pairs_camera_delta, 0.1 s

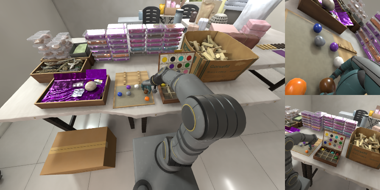R 24 -27 656, 0 63 78, -79 -48 38, 17, tips 12 17 104, 13 59 105, 6 36 57. Base. Camera 525, 0 -63 -78

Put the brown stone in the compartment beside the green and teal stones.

position x=+9 y=-26 z=-31 rotation rx=+0.1 ry=+0.0 rz=+0.0 grip=-15 thumb thumb_x=+1 thumb_y=+8 thumb_z=-2 index index_x=+1 index_y=-9 index_z=-2 middle middle_x=+0 middle_y=+0 middle_z=-1
